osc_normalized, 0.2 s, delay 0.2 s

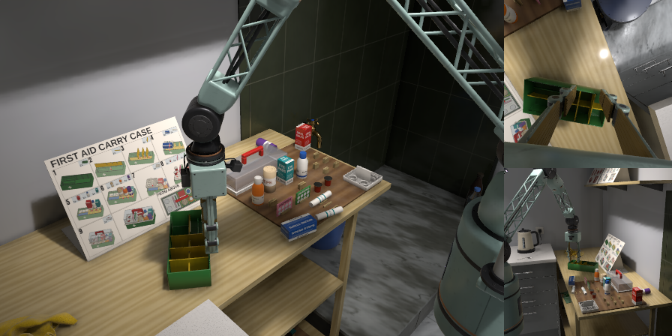R 580 509 112, 1 1 -100, -85 53 0, 62. Camera -123 1015 847, 62 -58 -52, -69 -73 0

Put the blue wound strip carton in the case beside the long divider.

[-0.087, -0.322, 0.017, 0.001, -0.002, 0.096, 0.22]
